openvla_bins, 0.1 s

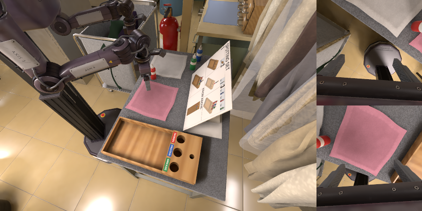R -59 -131 724, 6 56 83, 18 81 -56, 110. L -155 -401 935, 6 56 83, 18 81 -56, 110. Base. Camera 701, -6 -56 -83

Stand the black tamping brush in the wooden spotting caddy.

128 128 128 128 128 128 255 128 128 128 128 128 128 255 129 128 127
